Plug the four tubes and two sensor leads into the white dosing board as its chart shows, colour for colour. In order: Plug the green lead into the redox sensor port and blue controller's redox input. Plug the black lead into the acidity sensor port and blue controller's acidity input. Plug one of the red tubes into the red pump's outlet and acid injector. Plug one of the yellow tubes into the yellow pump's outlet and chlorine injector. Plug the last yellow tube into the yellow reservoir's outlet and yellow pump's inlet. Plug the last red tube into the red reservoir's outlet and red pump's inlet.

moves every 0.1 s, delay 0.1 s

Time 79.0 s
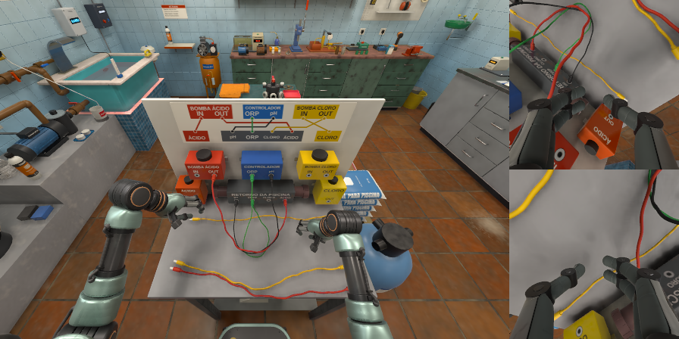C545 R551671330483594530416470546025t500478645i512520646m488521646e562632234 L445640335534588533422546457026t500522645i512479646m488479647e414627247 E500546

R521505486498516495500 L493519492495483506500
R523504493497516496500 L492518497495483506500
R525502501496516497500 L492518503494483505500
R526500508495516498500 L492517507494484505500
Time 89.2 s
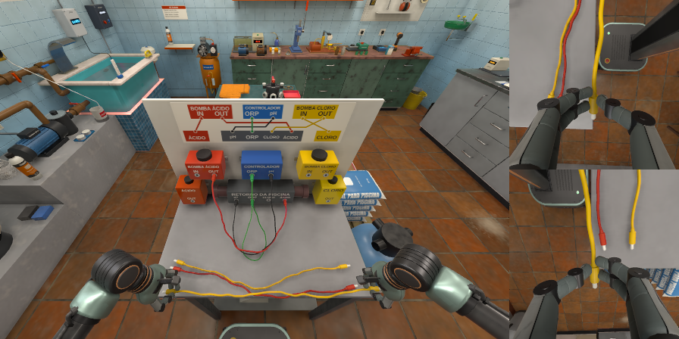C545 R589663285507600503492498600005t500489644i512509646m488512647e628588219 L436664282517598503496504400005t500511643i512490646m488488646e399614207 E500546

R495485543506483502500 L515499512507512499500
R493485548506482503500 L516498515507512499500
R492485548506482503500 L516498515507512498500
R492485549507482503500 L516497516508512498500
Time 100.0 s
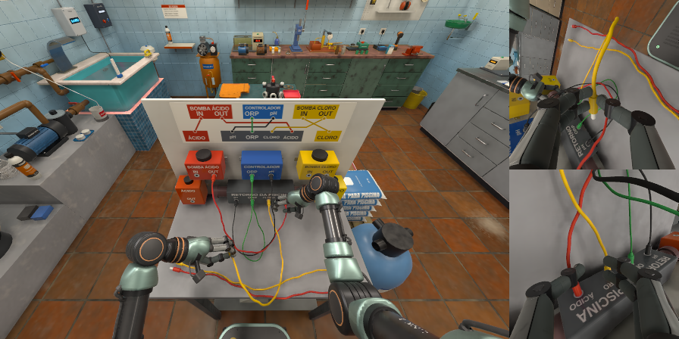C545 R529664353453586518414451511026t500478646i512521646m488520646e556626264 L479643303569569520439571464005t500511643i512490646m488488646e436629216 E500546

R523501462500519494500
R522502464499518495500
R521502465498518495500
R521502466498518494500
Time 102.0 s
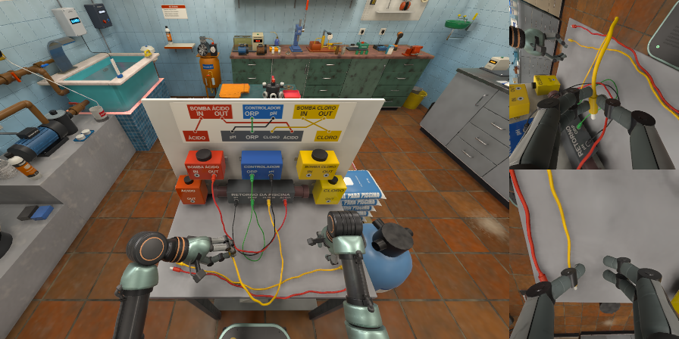C545 R565671315508600505487496599025t500478646i512521646m488520646e561632235 L479643303569569520439571464005t500511643i512490646m488488646e436630217 E500546

R503501500497506501500
hold
R500499499
hold
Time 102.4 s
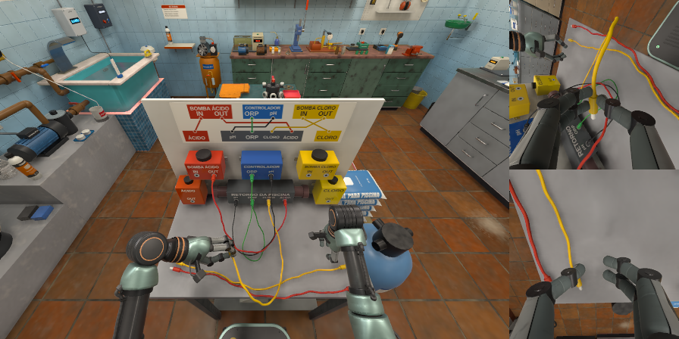C545 R566671316507600500498501600025t500478646i512521646m488520646e563632239 L479643303569569520439571464005t500511643i512490646m488488646e436629217 E500546

hold
B499497498
B496489493
B492476485
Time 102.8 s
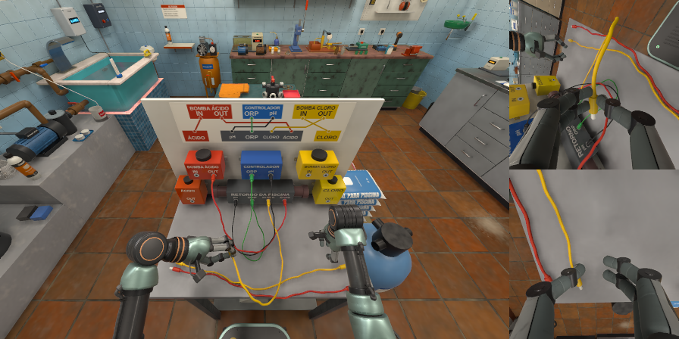C545 R566671316507600500497501600025t500478646i512521646m488520646e564632239 L479643303569569520439571464005t500511643i512490646m488488646e437629217 E500546

B487462477
B482451470
B479444466
B479442464
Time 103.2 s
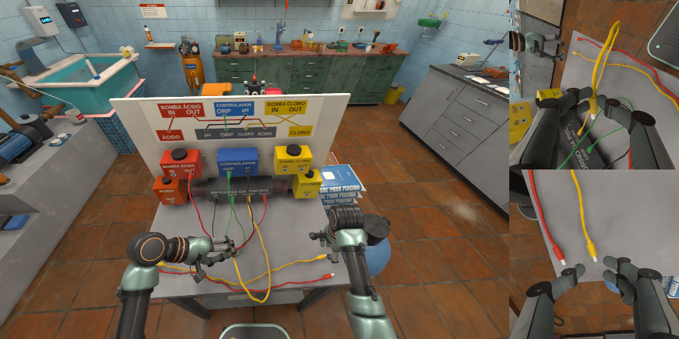C545 R567671316507600500497501600025t500478646i512521646m488520646e562632240 L480643302569569520439571464005t500511643i512490646m488488646e436629216 E500546

B479443465
B481449468
B484457472
B489468479
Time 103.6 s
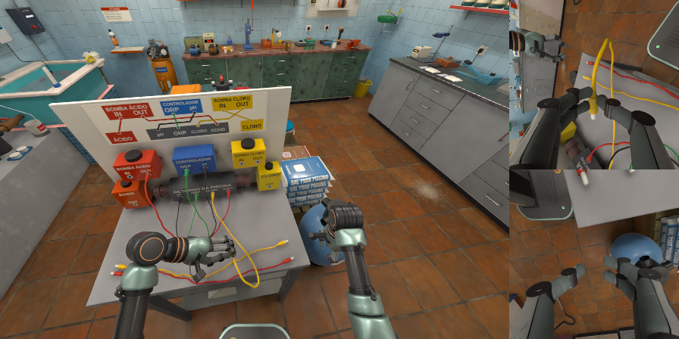C545 R565671316506600500497500600025t500478646i512521646m488520646e560632241 L478643303569570520439571464005t500511643i512490646m488488646e433630217 E500546

B493481488
hold
hold
hold
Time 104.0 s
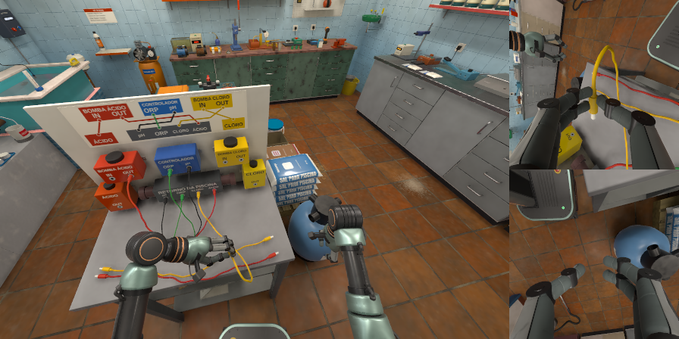C545 R565671316506600500497500600025t500478646i512521646m488520646e561632240 L478643303569570520439571464005t500511643i512490646m488488646e434630217 E500546

hold
hold
hold
hold
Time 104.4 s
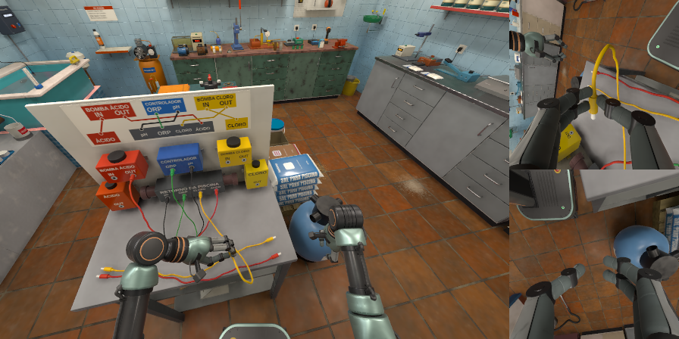C545 R566671316507600500497500600025t500478646i512521646m488520646e564632239 L479643303569569520439571464005t500511643i512490646m488488646e437629217 E500546

hold
hold
hold
hold
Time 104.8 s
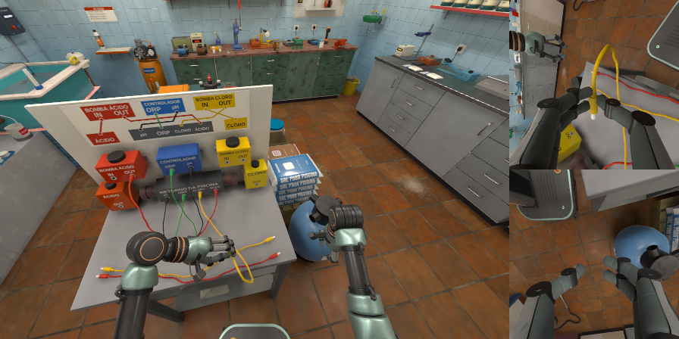C545 R566671316507600500497500600025t500478646i512521646m488520646e564632239 L479643303569569520439571464005t500511643i512490646m488488646e437630217 E500546

L500497507501501500500
L500495518501502501500
L499493530502503502500
L499492540502503502500
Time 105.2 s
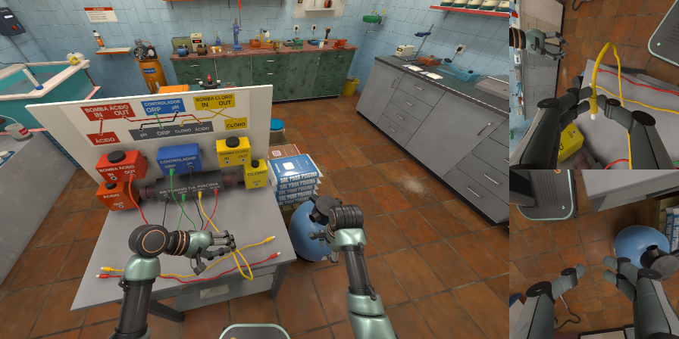C545 R566671316507600500497500600025t500478646i512521646m488520646e563632240 L479642307569570519438571466005t500511643i512490646m488488646e436630222 E500546

L499491547503504502500
L500490548503504503500
L501489548503504503500
L503489547503504503500
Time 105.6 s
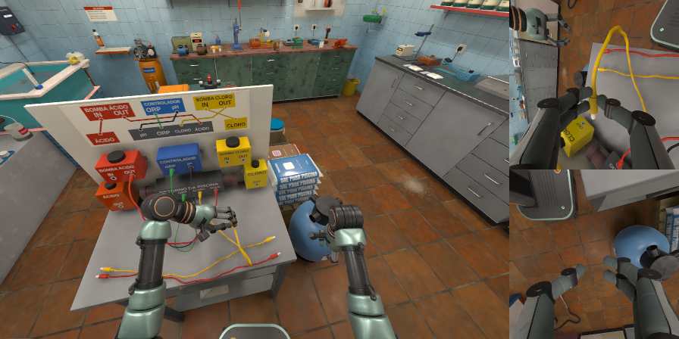C545 R566671316507600500497500600025t500478646i512521646m488520646e563632239 L479639328568572518434569472005t500511643i512490646m488488646e438631243 E500546

L505489548504503503500
L508489547504503503500
L509490547504503503500
L511490547504502503500
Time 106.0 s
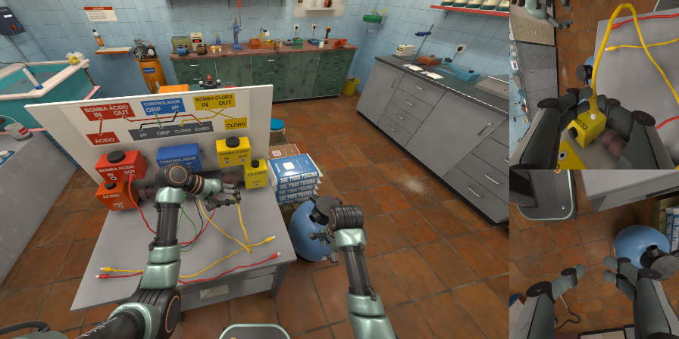C545 R566671316507600500497500600025t500478646i512521646m488520646e563632239 L481635349566574517429568479005t500511643i512490646m488488646e443626264 E500546

L512490546504502503500
L513490545505502503500
L511491543505502503500
L508492539504501503500
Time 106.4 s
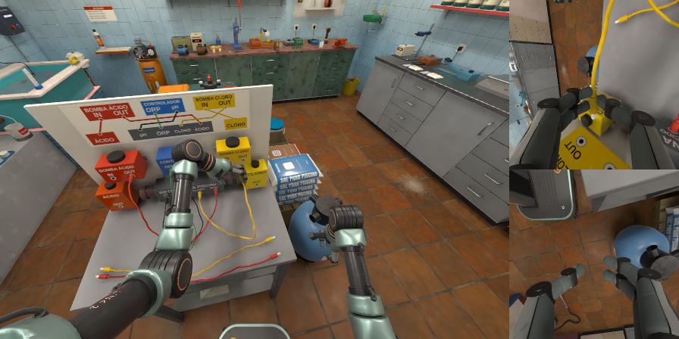C545 R566671316507600500497500600025t500478646i512521646m488520646e563632238 L485631367563575519426566485005t500511643i512490646m488488646e447617281 E500546

L503494530
L500497520502500501500
L499499509
hold
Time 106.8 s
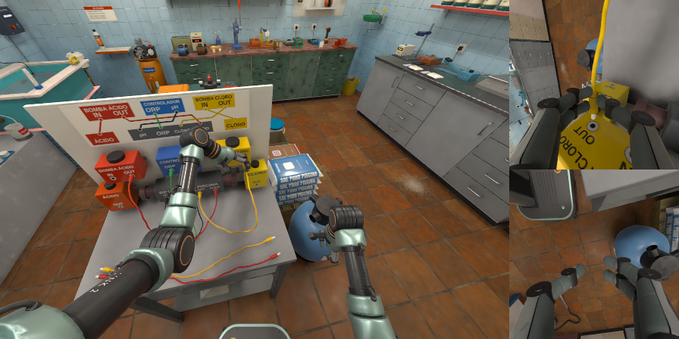C545 R566671316507600500497500600025t500478646i512521646m488520646e563632238 L488630381561576521424564489005t500511643i512490646m488488646e448608292 E500546

L499499498
hold
hold
L499499503
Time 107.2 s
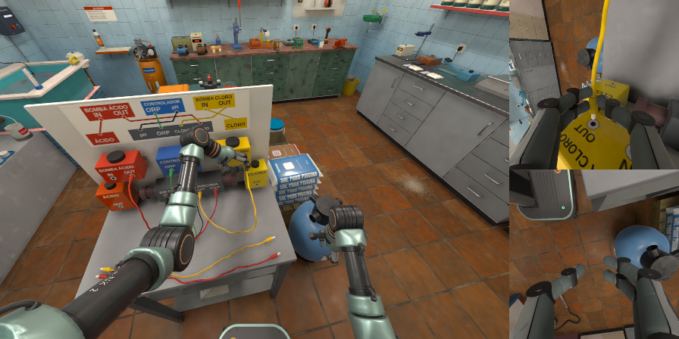C545 R566671316507600500497500600025t500478646i512521646m488520646e563632238 L488629381561576521424564489005t500511643i512490646m488488646e448607292 E500546

L499499506499499500500
L498499507
L498499507
L498499506
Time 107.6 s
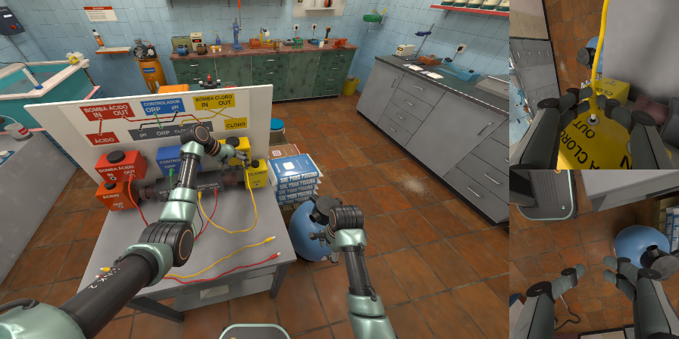C545 R566671316507600500497500600025t500478646i512521646m488520646e563632238 L487630383561576521424564488005t500511643i512490646m488488646e448606294 E500546

L498498505
L498497505
L497498505
L497498504
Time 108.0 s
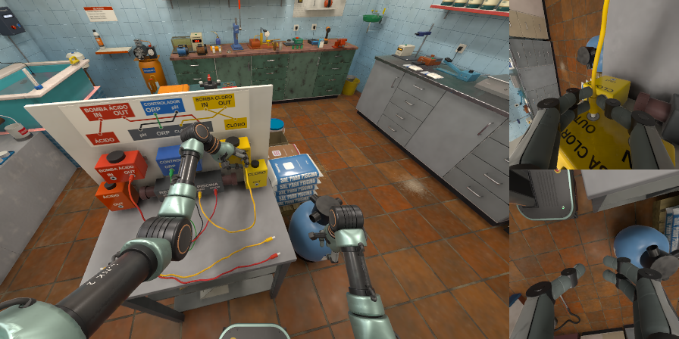C545 R566671316507600500497500600025t500478646i512521646m488520646e563632239 L487629386561576520424564488005t500511643i512490646m488488646e447603297 E500546

L498498503
hold
hold
hold
L498498504
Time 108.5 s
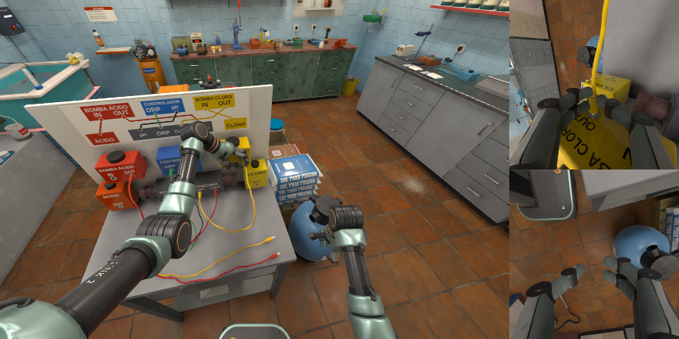C545 R566671316507600500497500600025t500478646i512521646m488520646e563632239 L486629387561576520424564488005t500511643i512490646m488488646e447602298 E500546

L497498507
L496498509
L496498511
L496498511
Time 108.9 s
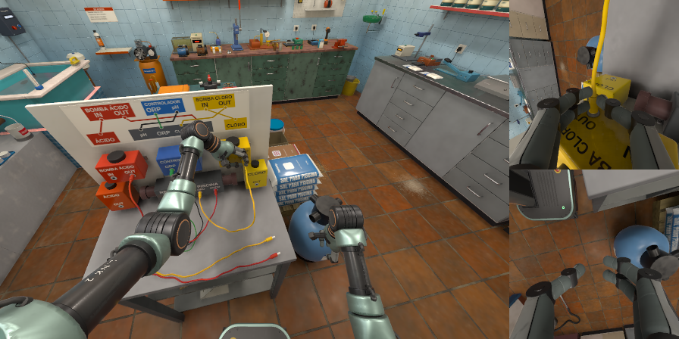C545 R566671316507600500497500600025t500478646i512521646m488520646e563632240 L486629389561577520424564488005t500511643i512490646m488488646e446600300 E500546

L497499508
hold
hold
hold
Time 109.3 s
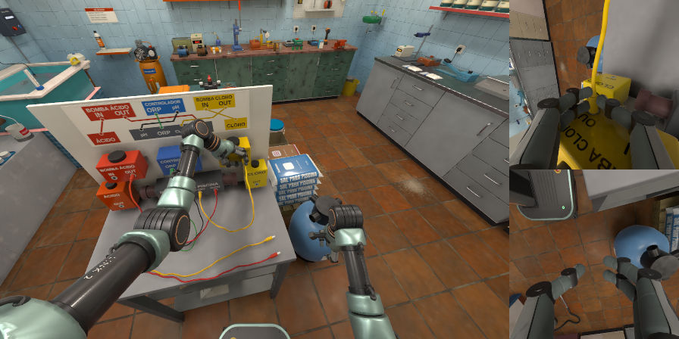C545 R566671317507600500497500600025t500478646i512521646m488520646e563632240 L486629390561577519424564488005t500511643i512490646m488488646e446599302 E500546

hold
L497499506
L498499503
L498499501
L499499499
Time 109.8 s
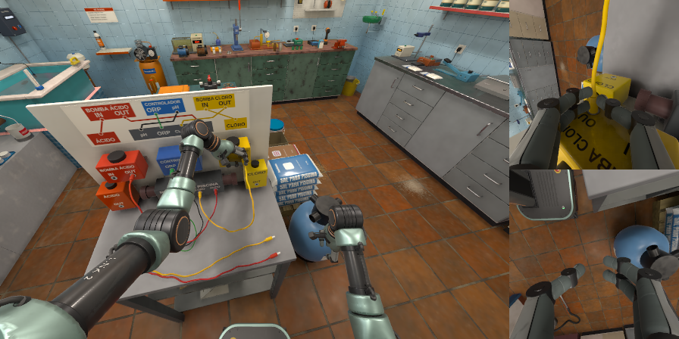C545 R566671317507600500497500600025t500478646i512521646m488520646e563632240 L486629390561577520424564488005t500511643i512490646m488488646e446600301 E500546

L499499498
L499499497
hold
hold
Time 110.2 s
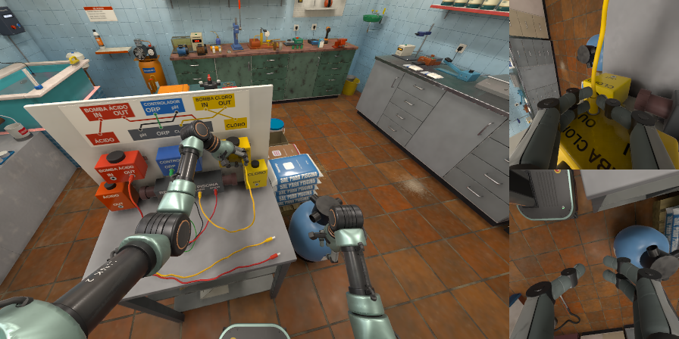C545 R566671316507600500497500600025t500478646i512521646m488520646e563632239 L486629388561576520424564488005t500511643i512490646m488488646e446601298 E500546

Li500524487m500525487
Lt500480488i500517491m500518491
Lt500496498i500502498m500504498
Lt500509502i500491501m500493500
Lt500511502i500489501m500492500
Lt500512502i500489501m500492500
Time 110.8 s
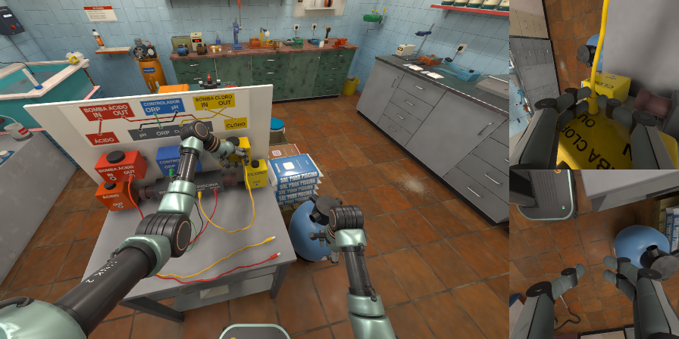C545 R566671316507600500497500600025t500478646i512521646m488520646e563632238 L486629388561576521424564488012t500514644i512486646m488484646e447601298 E500546

Lt500506501i500495500m500496500
Lt500501500
Lt500499500
L500498499
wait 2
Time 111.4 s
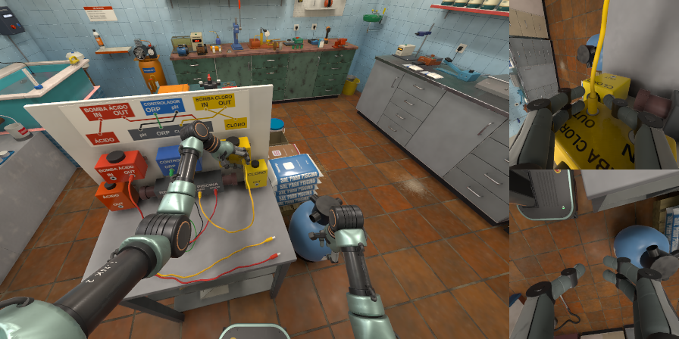C545 R566671316507600500497500600025t500478646i512521646m488520646e563632238 L486629388561576521424564488026t500522645i512479646m488479646e447602298 E500546

L499498498
L494492495
L488486490
L484486479500498501500
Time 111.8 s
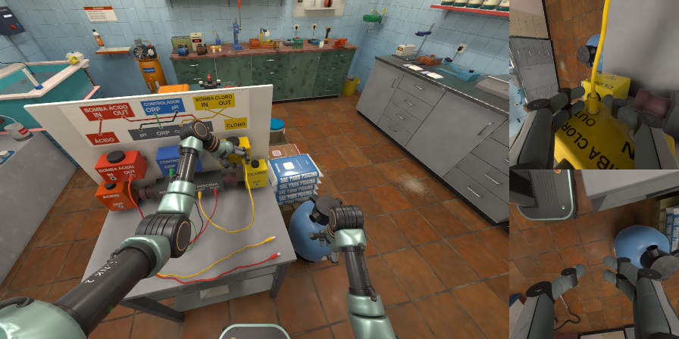C545 R566671316507600500497500600025t500478646i512521646m488520646e563632238 L485628387561576521424564488026t500522645i512479646m488479646e446602297 E500546

L482490466500496502500
L484497455501494503500
R500499499 L486503448501493504500
L487507446500493504500
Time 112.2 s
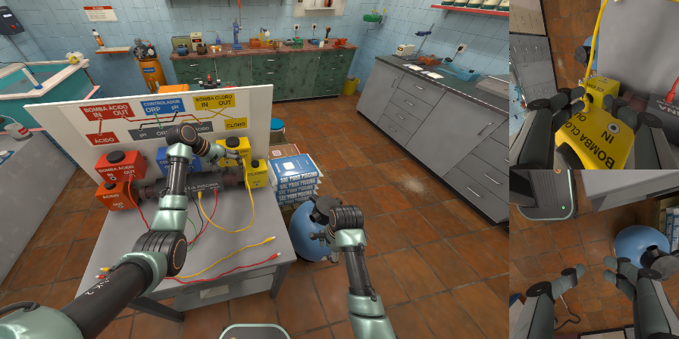C545 R566671316507600500497501600025t500478646i512521646m488520646e564632238 L478624375558578525423562484026t500522645i512479646m488479646e444612288 E500546

L486509446500492504500
L482510449499492505500
L478509452499492505500
L470506462499491505500
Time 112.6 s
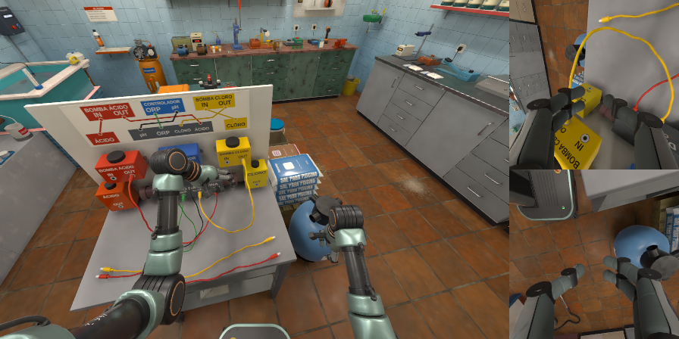C545 R566671316507600500497500600025t500478646i512521646m488520646e563632239 L472628353549581532422557475026t500522645i512479646m488479646e444625269 E500546

L462502474498492506500
L454497489498493506500
R499499500 L450494501498493505500
L449492507497493505500
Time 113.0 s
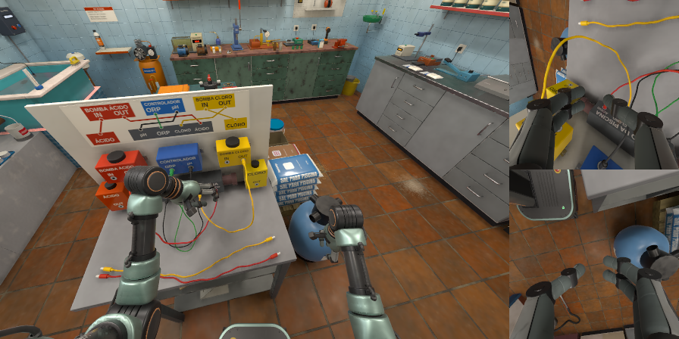C545 R566671316507600500497500600025t500478646i512521646m488520646e563632239 L456629342538585535421550465026t500522645i512479646m488479646e429628259 E500546

L455491509497493505500
L466492507499495504500
R501499499501500500500 L478494504499497502500
L489496502500498501500
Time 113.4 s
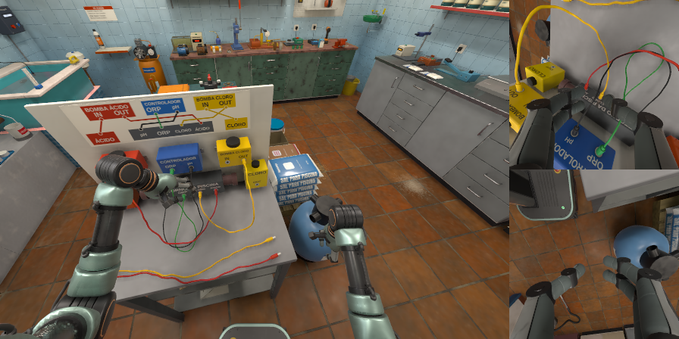C545 R566671316507600500497500600025t500478646i512521646m488520646e564632239 L437626345529589536421543456026t500522645i512479646m488479646e408620261 E500546

L497498500500499501500
hold
hold
L501499499
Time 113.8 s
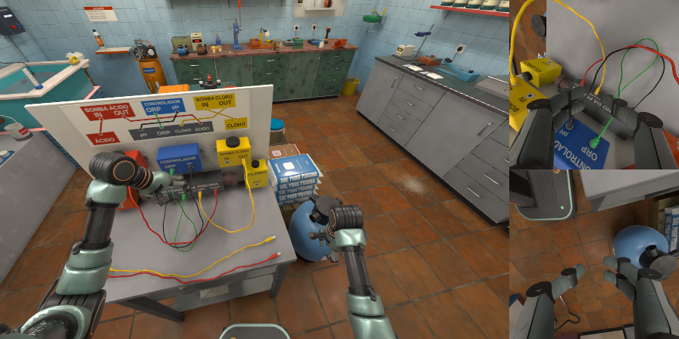C545 R566671316507600501497500600025t500478646i512521646m488520646e563632239 L434626346527589536422542454026t500522645i512479646m488479646e405619262 E500546

hold
hold
L501499499
hold
L501499499
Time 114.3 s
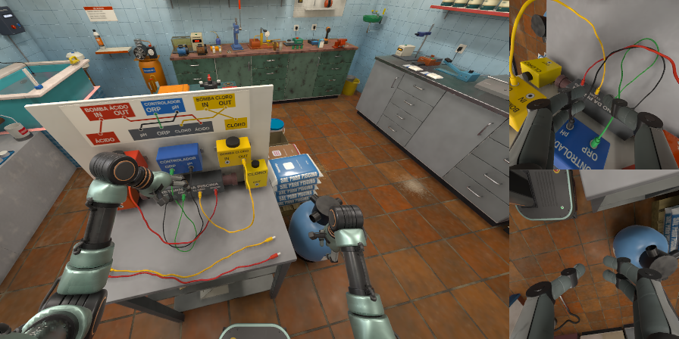C545 R566671316507600500497500600025t500478646i512521646m488520646e563632239 L434626346527589536422542454026t500522645i512479646m488479646e405619262 E500546

hold
hold
B500501504
B501506517
B503512535
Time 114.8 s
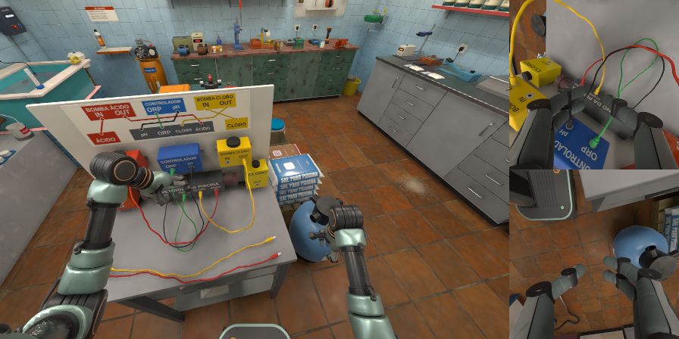C545 R566671316507600500497500600025t500478646i512521646m488520646e563632238 L434625346527589536422542454026t500522645i512479646m488479646e405619262 E500546

B504517551
B505520562
L496500499 B505522566
B504521563
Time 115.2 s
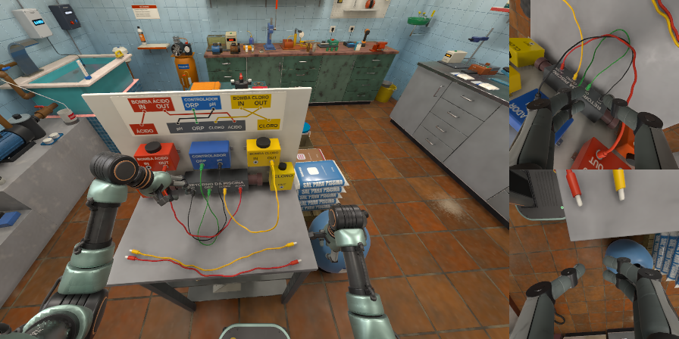C545 R566671316507600500497500600025t500478646i512521646m488520646e565632236 L434626346527589536422542454026t500522645i512479646m488479646e407619264 E500546

R501499497 B503518554
B503513541
B502507523
hold
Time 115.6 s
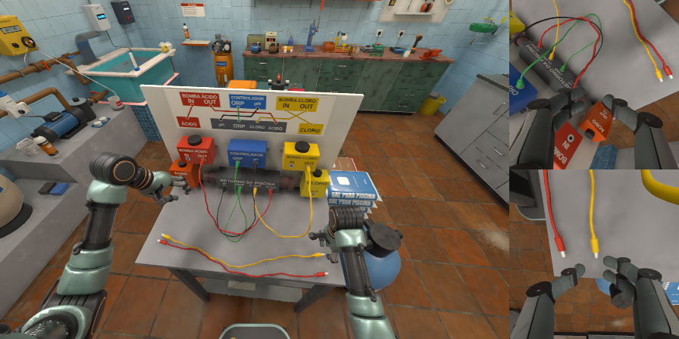C545 R567671316507600501497500600025t500478646i512521646m488520646e565632238 L435626346528589536422542454026t500522645i512479646m488479646e407619263 E500546

hold
hold
hold
hold
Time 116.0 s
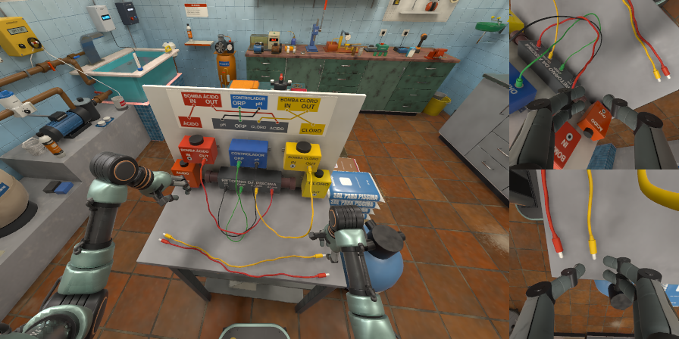C545 R566671316507600500497500600025t500478646i512521646m488520646e563632238 L434625346527589536422542454026t500522645i512479646m488479646e405619262 E500546

hold
hold
hold
hold
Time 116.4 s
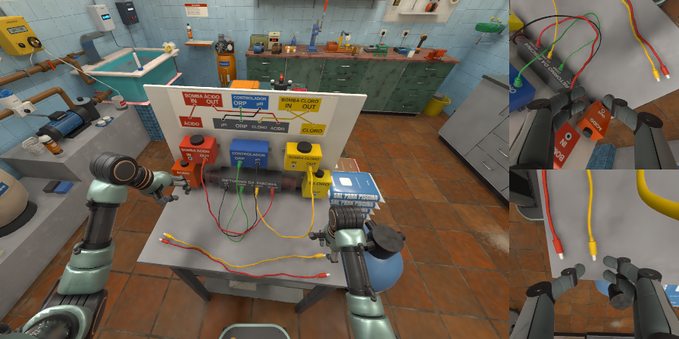C545 R566671316507600500497500600025t500478646i512521646m488520646e564632238 L435625346527589536422542454026t500522645i512479646m488479646e406619262 E500546

L496506497499497502500
L490514496497494503500
L484524494495490505500
L480530493493488506500
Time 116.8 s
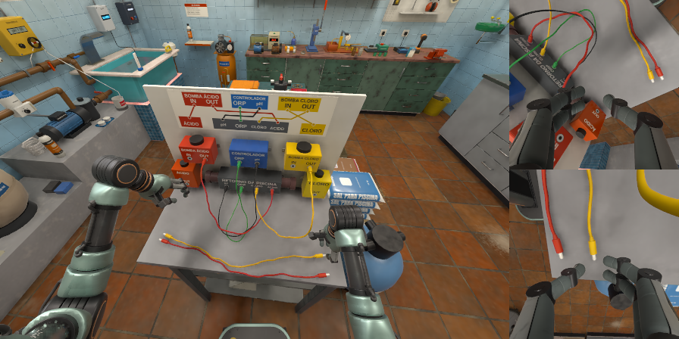C545 R566671316507600500497500600025t500478646i512521646m488520646e563632239 L431630345523591534423538449026t500522645i512479646m488479646e405620260 E500546

L477535492492486507500
L477536492492485506500
L476537492491485506500
L475537492491485506500
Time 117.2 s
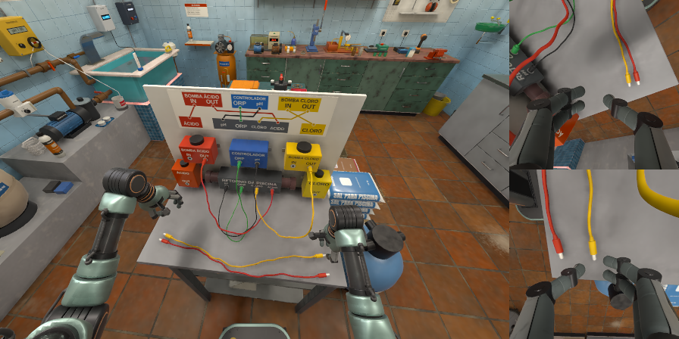C545 R566671316507600500497500600025t500478646i512521646m488520646e563632239 L421645342508596526433525430026t500522645i512479646m488479646e407622256 E500546

L476536492490485505500
L477536492490485504500
L477534493491485504500
L478531493492487504500
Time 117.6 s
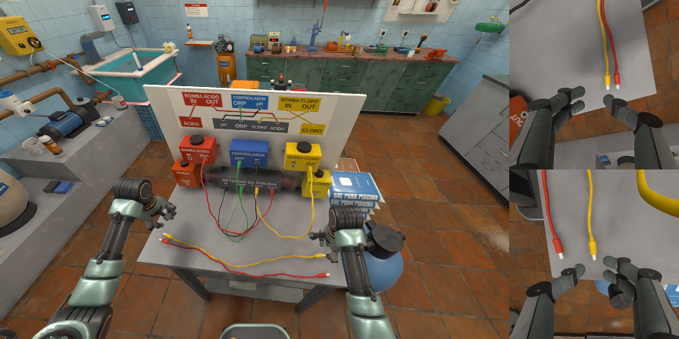C545 R566671316507600500497500600025t500478646i512521646m488520646e563632239 L411661339497599512450509414026t500522645i512479646m488479646e409623255 E500546

L484523495494490502500
L490515496496493501500
L495507497
L499501499499499501500
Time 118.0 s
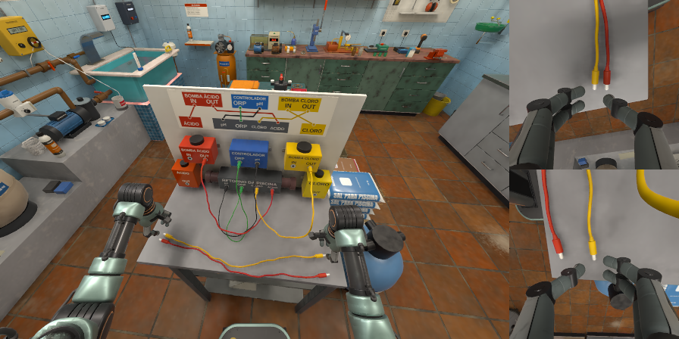C545 R566671316507600500497500600025t500478646i512521646m488520646e564632238 L404671337493600503461500408026t500522645i512479646m488479646e410623256 E500546

hold
L501498499
hold
hold
hold
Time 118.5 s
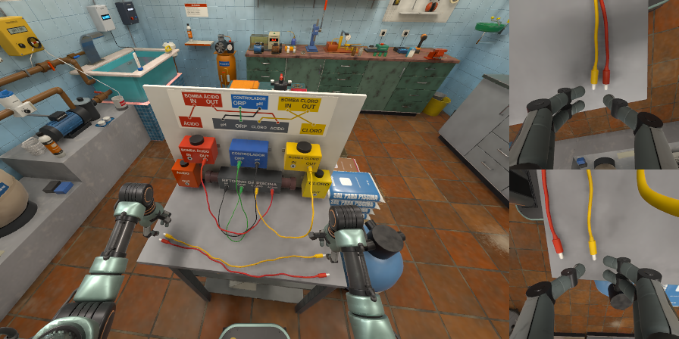C545 R566671316507600500497500600025t500478646i512521646m488520646e563632238 L404671337493600502462499408026t500522645i512479646m488479646e410623257 E500546

L505505497500501499500t500495500i500504500m500504500
L510511495500502499500
L511514495t500495500i500504500m500504500
L509513496501502500500t500495500i500504500m500504500
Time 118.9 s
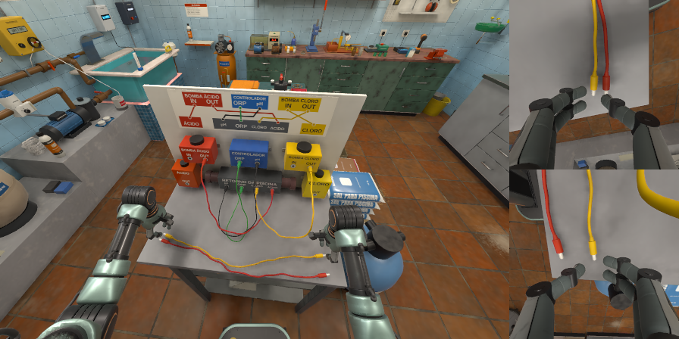C545 R566671316507600500497500600025t500478646i512521646m488520646e564632238 L406673336494600502460500408020t500519645i512481646m488481646e412624256 E500546

L506512496t500495500i500504500m500504500
L503510498t500495500i500504500m500504500
L501508499t500496500i500505500m500504500
L500508499i500505500m500504500
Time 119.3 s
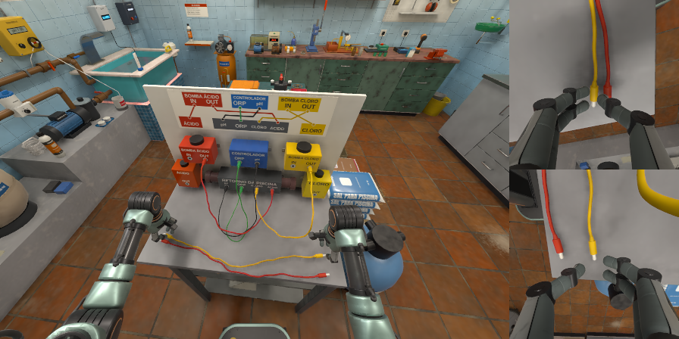C545 R566671316507600500497500600025t500478646i512521646m488520646e563632239 L409679335494600503459500409009t500512645i512486646m488486646e414625254 E500546

L500508499t500498499i500501499m500501499
L501507499t500491496i500506497m500506497
L501504499t500498500i500501500m500501500
Lt500496499i500504500m500503500
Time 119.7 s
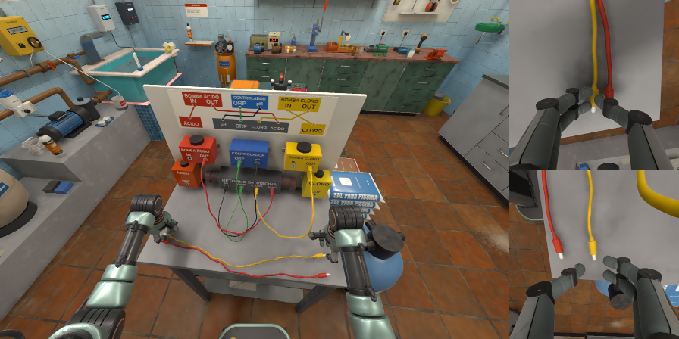C545 R566671316507600500497500600025t500478646i512521646m488520646e563632239 L409682335494600503459500409000t500507644i512490645m488490645e415626254 E500546

Lt500499500
Lt500498499
Li500504498m500502499
hold
hold
